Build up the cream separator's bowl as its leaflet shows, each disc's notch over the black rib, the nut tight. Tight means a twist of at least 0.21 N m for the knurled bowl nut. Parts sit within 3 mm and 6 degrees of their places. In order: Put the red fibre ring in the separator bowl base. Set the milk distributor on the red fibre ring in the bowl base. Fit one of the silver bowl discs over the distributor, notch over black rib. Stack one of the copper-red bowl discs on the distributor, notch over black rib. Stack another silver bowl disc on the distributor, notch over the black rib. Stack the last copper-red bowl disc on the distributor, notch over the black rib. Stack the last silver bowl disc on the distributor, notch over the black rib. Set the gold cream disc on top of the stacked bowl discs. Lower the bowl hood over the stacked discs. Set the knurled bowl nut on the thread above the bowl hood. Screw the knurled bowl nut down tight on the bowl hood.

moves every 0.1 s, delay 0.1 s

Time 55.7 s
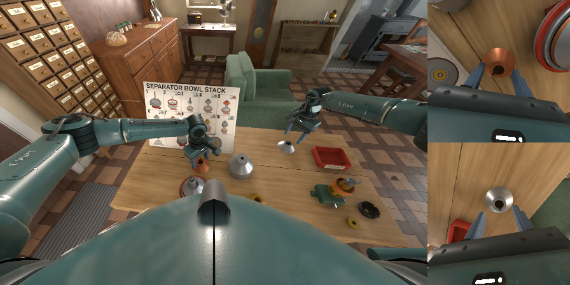C550 R589624365500600500447500585059e607544295 L483635337500600500427500432059e417561308 E500550

hold
L500500500500500500469
hold
hold
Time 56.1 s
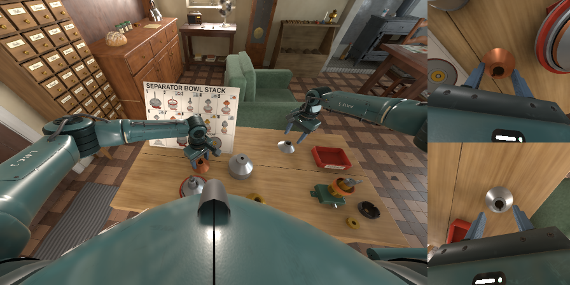C550 R589624365500600500447500585059e607544295 L483635337500600500427500432054e417561308 E500550

hold
hold
hold
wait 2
L500493500500502500500
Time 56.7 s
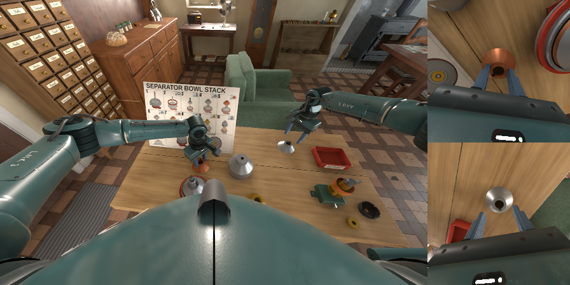C550 R589624365500600500447500585059e607544295 L483635337500600500427500432037e417561308 E500550

L502484499500506500500
L506471497500515500500e500482506
L512463493500525500500
L518461488499534500500
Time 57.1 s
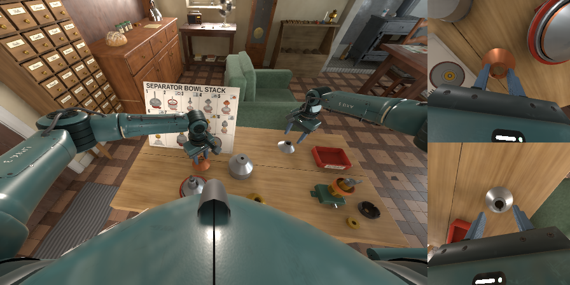C550 R589624365500600500447500585059e607544295 L485627336500600500418500443037e416558309 E500550

L522466485499538500500
L520471483500539500500
L516474481500539500500
L510474480500539500500e505483504
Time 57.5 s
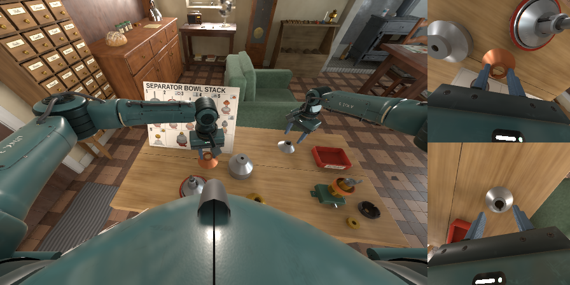C550 R589624365499600500447500585059e607544295 L493613330500600500400500494037e420550312 E500550

L504474479499539500500e501480503
Re499497502 L499475477499539500500
L494475475499540500500
L491476475500538500500
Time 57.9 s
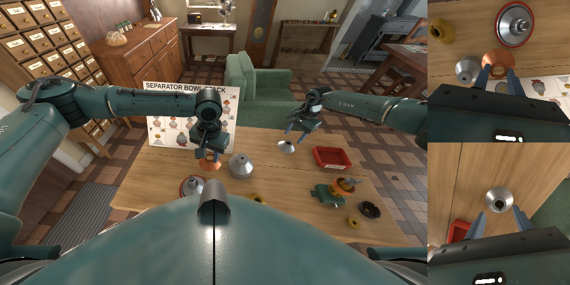C550 R589624365500600500447500585059e607544295 L494602320500600500413500549037e420542313 E500550

L489477477500535500500
L491483482500527500500
L494489489499518501500
L497495494499509501500
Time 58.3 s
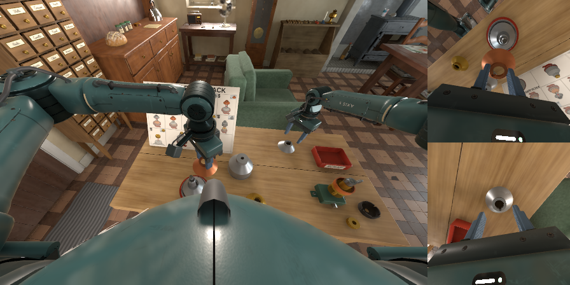C550 R589624365500600500447500585059e607543296 L490594312500600500443500582037e415538311 E500550

hold
hold
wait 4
R500505500 L495500497
R499512500 L489501494
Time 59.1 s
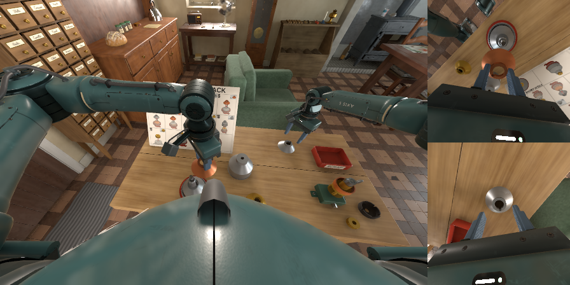C550 R589624365500600500447500585059e606543296 L490593311500600500447500585037e415537311 E500550

R498520500500500499500 L481502489
R499523500 L476505485
R500521500 L480515487
R500514500500500500469 L487525491
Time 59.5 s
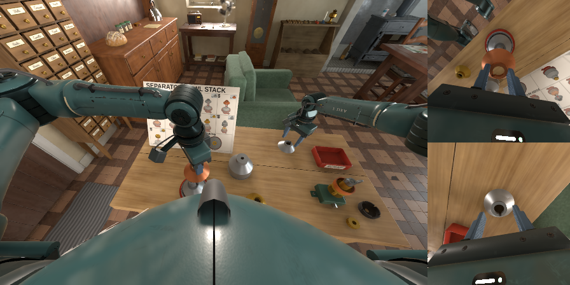C550 R588631365500600500447500585059e604547297 L483594306500600500447500585037e408538308 E500550

R500507500 L494532496
L498532499
L500527500
L501523500
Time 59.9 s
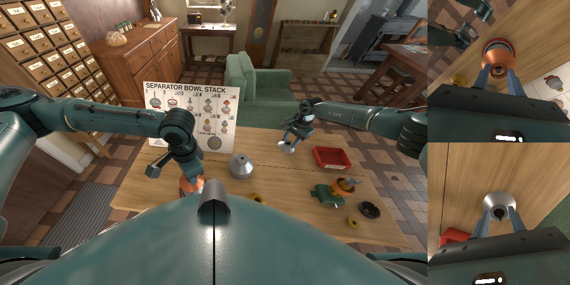C550 R588635365500600500447500585037e603549297 L479606304499600500447500585037e405544306 E500550

L500520500500500499500
L500518500e501506499
L500514500
L501509500
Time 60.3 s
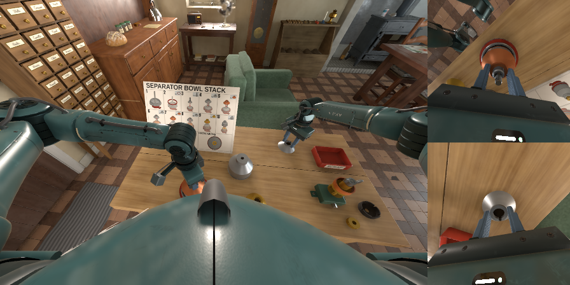C550 R588635365500600500447500585036e603549297 L479615304500600499447501585037e405549306 E500550

L500505499
hold
hold
L500501500500500500519
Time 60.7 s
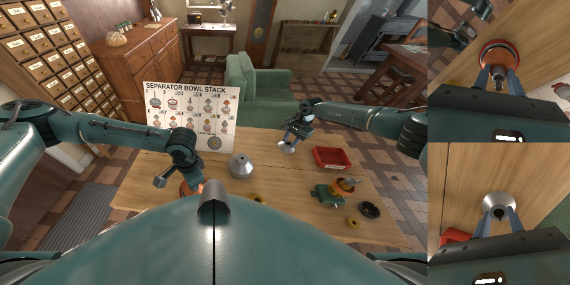C550 R588635365500600500447500585036e603549297 L480617304500600500447500585037e405550306 E500550

hold
hold
hold
hold
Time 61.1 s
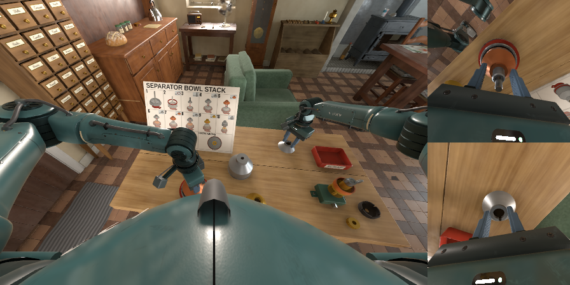C550 R588635365500600500447500585036e603549297 L480618304500600500447500585055e405550306 E500550

hold
R500496500 L500496500
R500490500500501500500 L500489500
R499478500 L500477500
R496465499500502500500 L499464500
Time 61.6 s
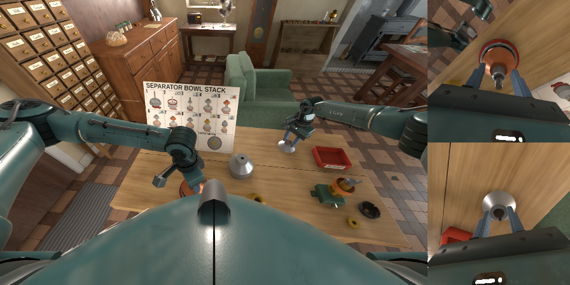C550 R588633365500600500447500585036e604548297 L480616304500600500447500585056e405549306 E500550

R488458494500504500500 L495456505
R476460485500506500500 L488454513
R463468477499508500500 L477466524500500500516
R454479472499509500500e506484496 L466488536
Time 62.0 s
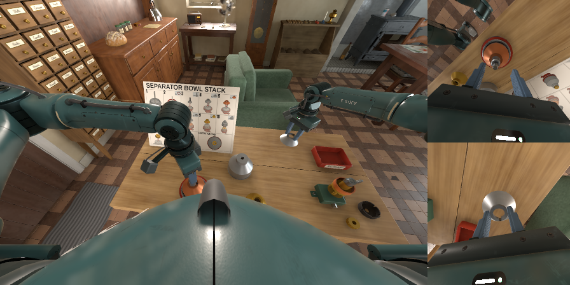C550 R583617362500600501452500588036e608540294 L477599307500600500447500585056e402540305 E500550

R449485469500509501500 L458506545
R447488468500509501500 L456514547
R448489468499509501500 L456515546500500501500
R448489468499509500500 L456515547
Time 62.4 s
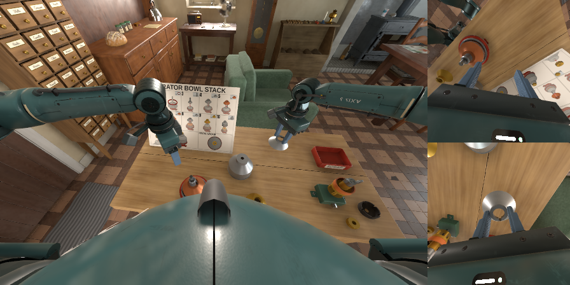C550 R563610349500600500463500593036e610535293 L462598324501600500447501585072e391539298 E500550

R448488469500510500500 L457515546e491500492
R447488468500510500500e482490515 L458514544
R448488468500510501500 L465511537
R448488468500509501500 L475509526
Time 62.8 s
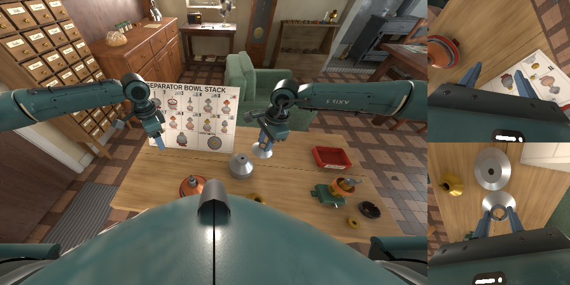C550 R542605335501600500476500597036e604532298 L444603343500600500447501585072e387540294 E500550

R448488468499509501500 L486505515
R448487468499510500500 L495502507
R447487468500510500500
R448488468500509500500
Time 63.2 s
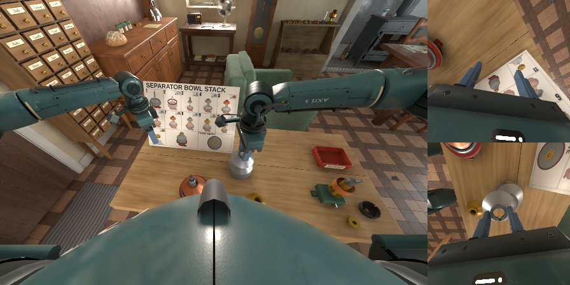C550 R520600322500600500490500599036e592529306 L436606350500600500447500585072e387541294 E500550

R449488468500509501500e454491516
R451489470500509501500e453490513
R459490475500508501500
R471493482500506500500
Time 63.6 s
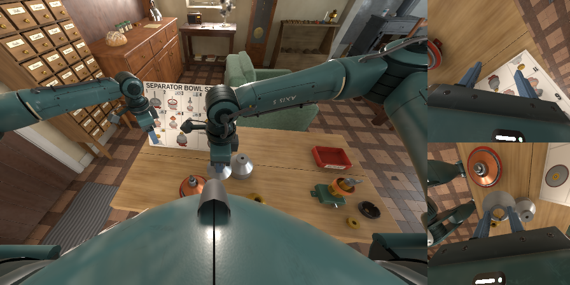C550 R499595308500600500502500600036e573526313 L436606350500600500447500585072e387541294 E500550

R484496490
hold
R498500499
R500500500
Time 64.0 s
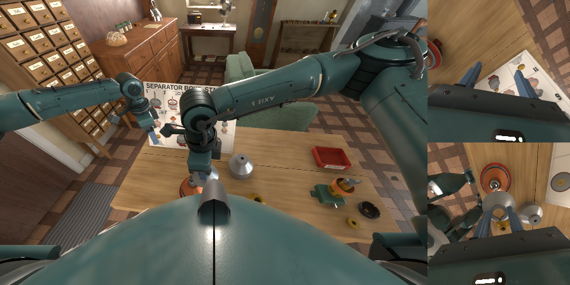C550 R490593303501600500508500600036e564525314 L436607350500600500447500585072e387541294 E500550

hold
hold
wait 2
R495500501
R489501502
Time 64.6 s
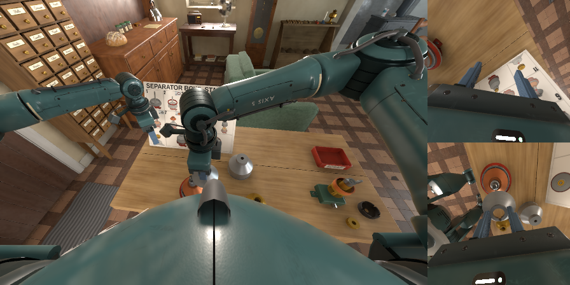C550 R490593303500600500508500600036e564525314 L436606350500600500447500585072e387541294 E500550

R480502502
R474505502499501501500
R477513502
R485522501
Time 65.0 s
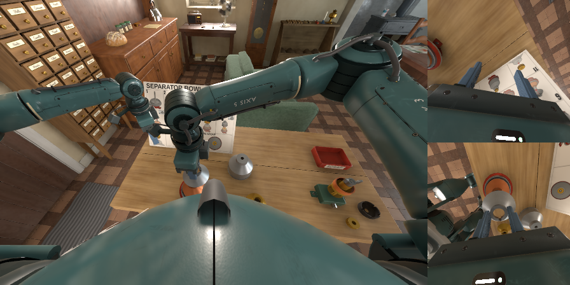C550 R482595304500600499509501600036e557526315 L436606350500600500447500585072e387541294 E500550

R494528500
R498529500
R500527500
R500522500
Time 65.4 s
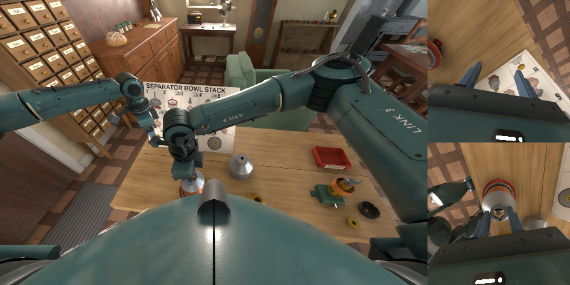C550 R479606304500600499509501600036e552532315 L436606350500600500447500585072e387541294 E500550

R500518500
R500516500
R500513500
R500509500
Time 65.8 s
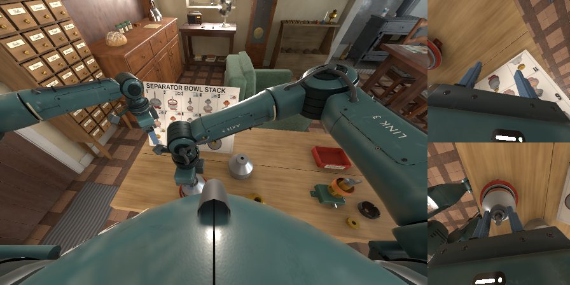C550 R479614304500600499509501600036e551537315 L436606350500600500447500585072e387541294 E500550

R500504500
hold
L500500500
hold
R500501500500500499520
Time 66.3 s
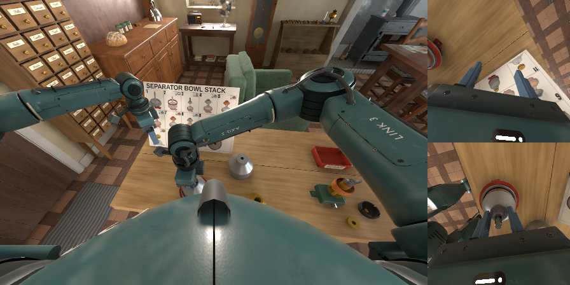C550 R479615304500600499509501600036e551538316 L436606350500600500447500585072e387541294 E500550

hold
hold
hold
R500499500
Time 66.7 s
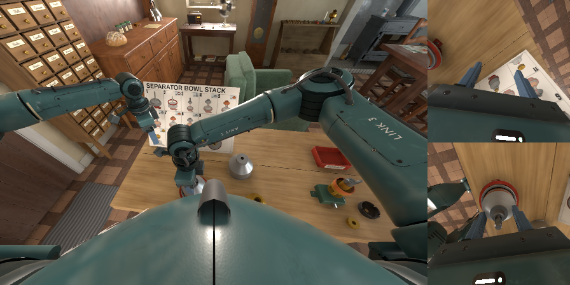C550 R479616304500600499509501600056e550538315 L436606350500600500447500585072e387541294 E500550

R500493500
R502484500500503500500
R509472499500509500500
R519467497500516500503
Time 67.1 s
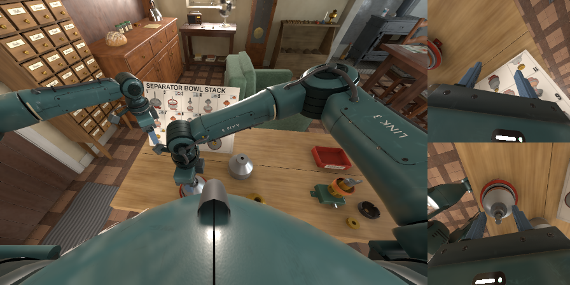C550 R480611304500600499512501599056e551537315 L436606350500600500447500585072e387541294 E500550

R537482495500524500500
R552505492500529500500e550493496
R559520490500531500500
R560523490500531500500
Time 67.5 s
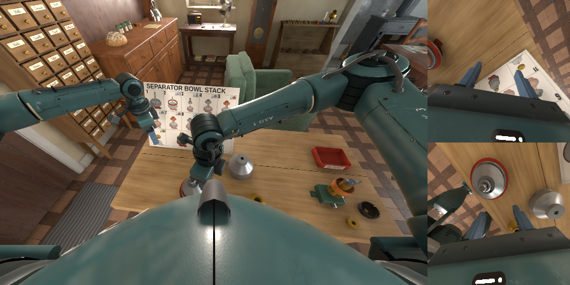C550 R496608301500600499546501589059e565532315 L436607350500600500447500585072e387541294 E500550

R560525490500531499500
R559525490500530499500
R558524490500529499500
R554522491500528500500
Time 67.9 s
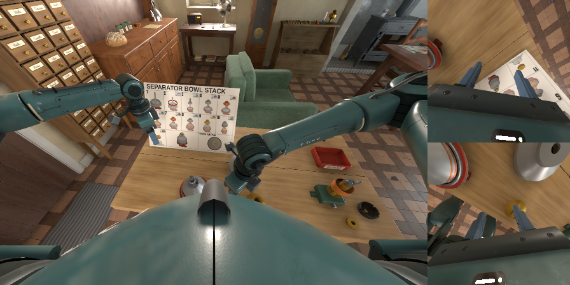C550 R522618297500600500580500561059e589536308 L436607350500600500447500585072e387541294 E500550

R540516493500521500500e537505474
R527511495500514499500e524502482
R512505498500506499500
hold
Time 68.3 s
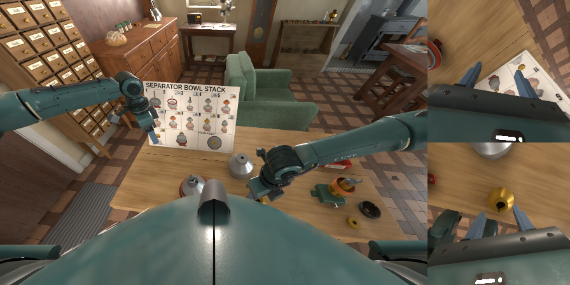C550 R537623295500600500593500537059e606538297 L436606350500600500447500585072e387541294 E500550

hold
R500500501
hold
hold
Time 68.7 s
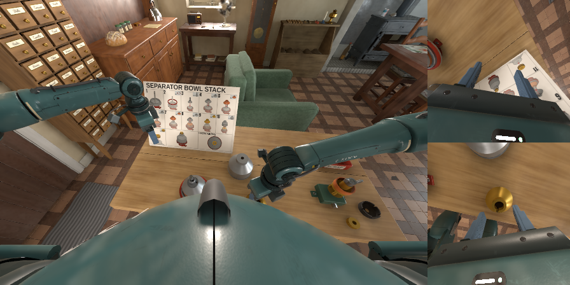C550 R537623295500600500593500537059e606539296 L436606350500600500447500585072e387541294 E500550

hold
R500506500
R500512500
R501521500
R501525500
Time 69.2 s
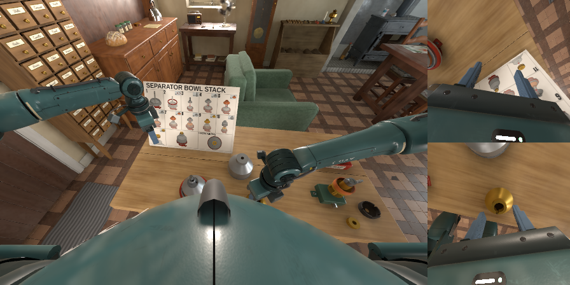C550 R537626295500600500593500537059e606540296 L436606350500600500447500585072e387541294 E500550

R500522500
R500514500
R500507500
hold
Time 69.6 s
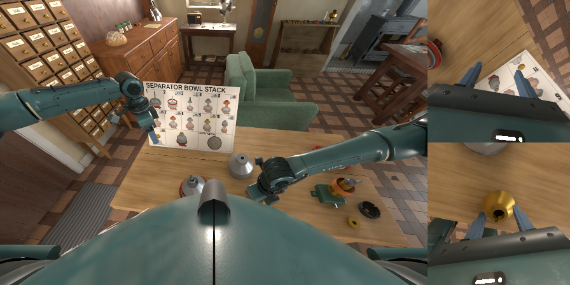C550 R537634295500600500593500537059e605546297 L436606350500600500447500585072e387541294 E500550

hold
R500500500500500500469
hold
hold
hold
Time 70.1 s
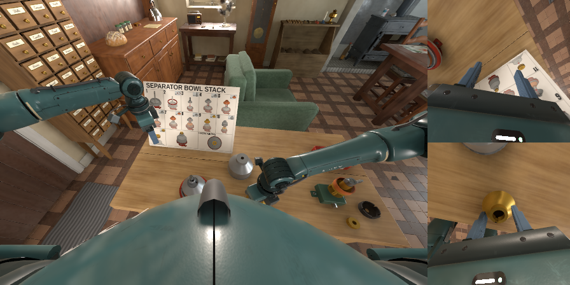C550 R537635295500600500593500537049e605546297 L436606350500600500447500585072e387541294 E500550

hold
hold
hold
hold
R499492500500498500500
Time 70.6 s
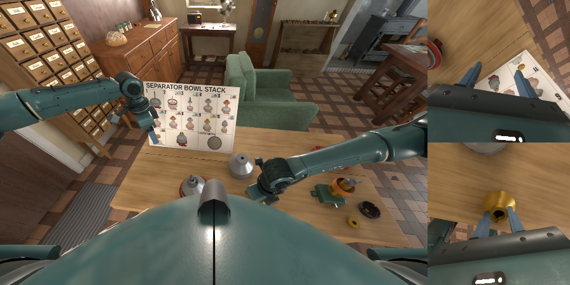C550 R537635295500600500593500537036e605546297 L436606350500600500447500585072e387541294 E500550

R497482501500495500500e498486503
R489468504500485500500
R478459507500474500500
R466459510500464500500
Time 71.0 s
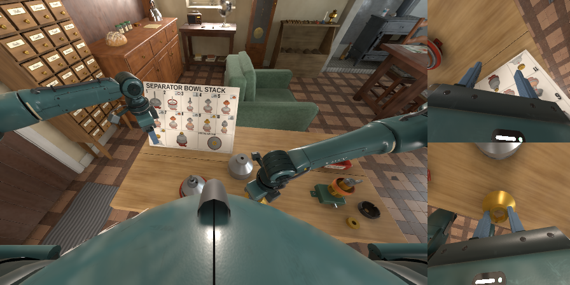C550 R534625296500600500587500550036e604541298 L436606350500600500447500585072e387541294 E500550

R458464513500458500500
R453467514500456500500e455474524
R452469514500456500500
R453470514500455500500
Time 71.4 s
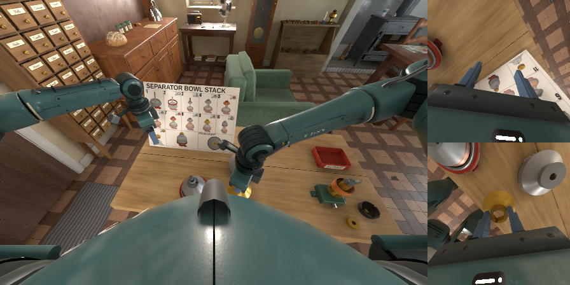C550 R517611301500600500543500590036e589531307 L436607350500600500447500585072e387541294 E500550

R454471514500455500500
R454470515500456501500
R457473513500460501500
R468480510500470500500
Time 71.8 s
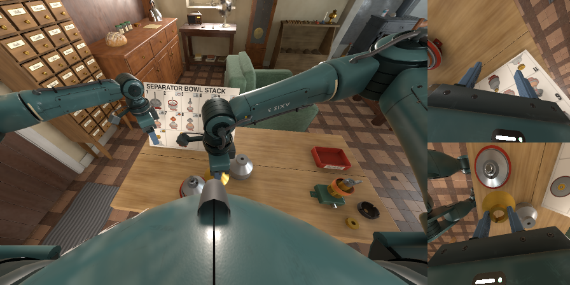C550 R497599307500600500481500598036e572524313 L436607350500600500447500585072e387541294 E500550

R479487506500480500500
R490493503500490500500
hold
hold
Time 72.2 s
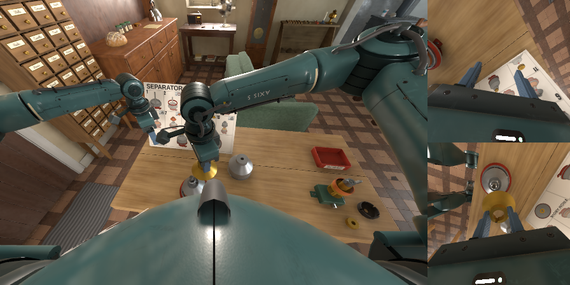C550 R489594309500600500457500590036e563523314 L436607350500600500447500585072e387541294 E500550

hold
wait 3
R495501498
R489501495
R479502490500500501500
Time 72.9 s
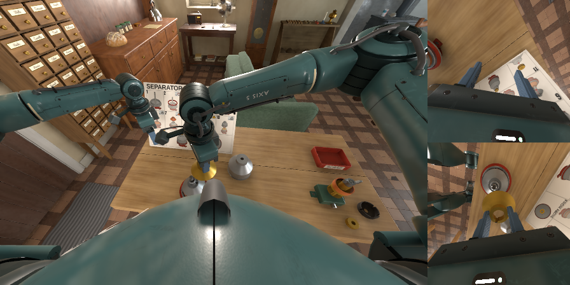C550 R488594308500600500458500591036e562523314 L436607350500600500447500585072e387541294 E500550

R474505487
R479516490
R488526495
R496532498
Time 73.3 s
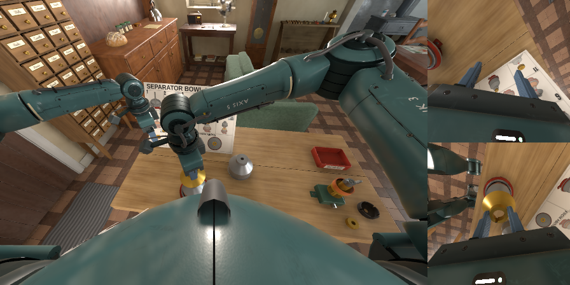C550 R480599304500600500458500591036e553525315 L436607350500600500447500585072e387541294 E500550

R499531499
R500527499
R500521500
R500514500
